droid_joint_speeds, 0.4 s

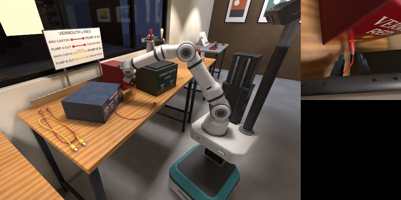R joints 56 31 83 -48 62 34, 291 -610 77, -43 -53 -73, -78 -19 60, 30. Torso joints 310. Base. Camera 866 285 507, -57 -66 -49, -76 65 0

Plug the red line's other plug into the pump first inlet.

[-0.09, -0.31, 0.30, 0.43, 0.00, 0.74, 0.73, 0.000, 0.000, 0.000, 0.000]
